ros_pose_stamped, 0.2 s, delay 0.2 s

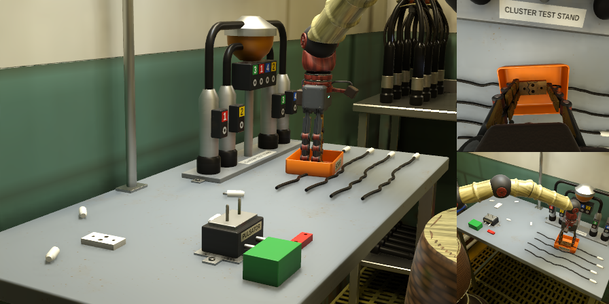R 593 -573 906, 0 0 -100, 18 -98 0, 63. Base. Camera -12 839 1259, 50 -84 -22, -86 -51 1
pose: {position: {x: 0.5934, y: -0.5731, z: 0.9059}, orientation: {x: -0.996, y: -0.092, z: -0.002, w: 0.001}}
gripper: {position: 0.0628}
base: {forward: 0.0000, left: 0.0000, turn_left: 0.000}

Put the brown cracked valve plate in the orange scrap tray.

pose: {position: {x: 0.5945, y: -0.5732, z: 0.9040}, orientation: {x: -0.996, y: -0.092, z: -0.002, w: 0.001}}
gripper: {position: 0.0729}
base: {forward: 0.0001, left: -0.0002, turn_left: 0.000}
